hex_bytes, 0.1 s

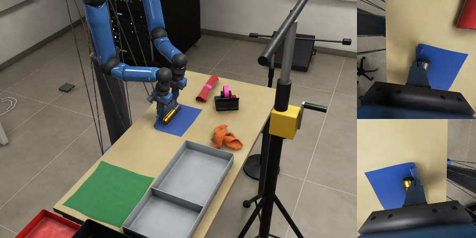R -157 1082 1497, -18 98 9, -87 -20 45, 2. L -84 1081 1633, -18 98 9, 87 20 -45, 2. Base. Camera 1165, -4 60 80, 100 6 0

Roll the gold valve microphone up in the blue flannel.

8047B07FC7CA801800FFF7FD84A8058367FE801FFF800800800
